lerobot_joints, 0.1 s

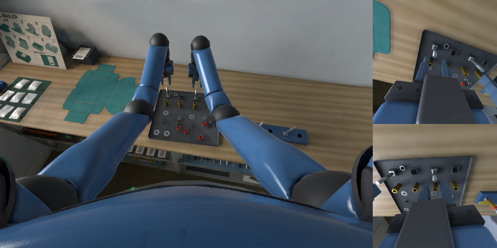R joints -14 47 62 0 -110 14, 664 -68 141, 0 0 -100, 1 -100 0, 30. L joints -11 50 56 0 -106 11, 686 101 140, 0 0 -100, 0 -100 0, 30. Torso joints 649. Base. Camera 95 -1 756, 47 -1 -88, -2 -100 0
{"right_j1.pos": -14.3, "right_j2.pos": 47.2, "right_j3.pos": 62.2, "right_j4.pos": -0.1, "right_j5.pos": -109.7, "right_j6.pos": 14.0, "right_grip.pos": 32, "left_j1.pos": -10.7, "left_j2.pos": 50.3, "left_j3.pos": 55.9, "left_j4.pos": 0.0, "left_j5.pos": -106.4, "left_j6.pos": 10.6, "left_grip.pos": 32, "t1.pos": 649.1, "forward.pos": 0.0, "left.pos": 0.0, "turn_left.pos": 0.0}

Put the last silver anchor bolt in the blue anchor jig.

{"right_j1.pos": -14.2, "right_j2.pos": 46.5, "right_j3.pos": 61.9, "right_j4.pos": -0.1, "right_j5.pos": -108.6, "right_j6.pos": 13.8, "right_grip.pos": 32, "left_j1.pos": -10.9, "left_j2.pos": 50.0, "left_j3.pos": 54.9, "left_j4.pos": 0.0, "left_j5.pos": -105.0, "left_j6.pos": 10.8, "left_grip.pos": 32, "t1.pos": 649.2, "forward.pos": 0.0, "left.pos": 0.1, "turn_left.pos": 0.0}
